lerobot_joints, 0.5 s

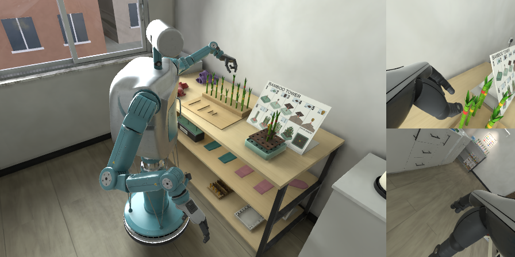R joints -18 27 38 129 25 -83 23, 323 -502 58, 0 -1 -100, 82 -58 0, 96, tips 15 -12 123, 21 106 124, 4 106 125. L joints 3 68 41 67 100 -77 4, 432 620 254, 30 -65 -70, -91 -41 -1, 12, tips 15 -27 124, 15 -66 125, 7 -43 74. Torso joints 296. Base. Camera 372 -1024 879, -10 81 -57, 99 14 2
{"right_j1.pos": -17.6, "right_j2.pos": 26.9, "right_j3.pos": 38.1, "right_j4.pos": 129.0, "right_j5.pos": 24.9, "right_j6.pos": -82.5, "right_j7.pos": 23.3, "right_grip.pos": 100, "right_thumb_x.pos": 15.0, "right_thumb_y.pos": -12.1, "right_thumb_z.pos": 123.1, "right_index_x.pos": 21.2, "right_index_y.pos": 105.7, "right_index_z.pos": 124.2, "right_middle_x.pos": 4.0, "right_middle_y.pos": 106.3, "right_middle_z.pos": 125.3, "left_j1.pos": 2.9, "left_j2.pos": 68.1, "left_j3.pos": 40.6, "left_j4.pos": 66.6, "left_j5.pos": 100.3, "left_j6.pos": -77.5, "left_j7.pos": 4.4, "left_grip.pos": 13, "left_thumb_x.pos": 14.7, "left_thumb_y.pos": -27.3, "left_thumb_z.pos": 124.5, "left_index_x.pos": 14.9, "left_index_y.pos": -65.9, "left_index_z.pos": 125.1, "left_middle_x.pos": 6.5, "left_middle_y.pos": -43.5, "left_middle_z.pos": 74.2, "t1.pos": 296.4, "forward.pos": 0.0, "left.pos": 0.0, "turn_left.pos": 0.0}

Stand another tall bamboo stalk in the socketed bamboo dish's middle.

{"right_j1.pos": -17.5, "right_j2.pos": 26.9, "right_j3.pos": 38.0, "right_j4.pos": 129.0, "right_j5.pos": 24.8, "right_j6.pos": -82.6, "right_j7.pos": 23.3, "right_grip.pos": 100, "right_thumb_x.pos": 15.0, "right_thumb_y.pos": -12.0, "right_thumb_z.pos": 123.1, "right_index_x.pos": 21.2, "right_index_y.pos": 105.6, "right_index_z.pos": 124.3, "right_middle_x.pos": 4.0, "right_middle_y.pos": 106.3, "right_middle_z.pos": 125.3, "left_j1.pos": 0.9, "left_j2.pos": 63.6, "left_j3.pos": 41.0, "left_j4.pos": 70.9, "left_j5.pos": 97.0, "left_j6.pos": -74.1, "left_j7.pos": 5.8, "left_grip.pos": 13, "left_thumb_x.pos": 14.9, "left_thumb_y.pos": -27.8, "left_thumb_z.pos": 124.5, "left_index_x.pos": 14.6, "left_index_y.pos": -65.6, "left_index_z.pos": 125.1, "left_middle_x.pos": 6.5, "left_middle_y.pos": -43.2, "left_middle_z.pos": 74.0, "t1.pos": 296.4, "forward.pos": 0.0, "left.pos": 0.0, "turn_left.pos": 0.0}
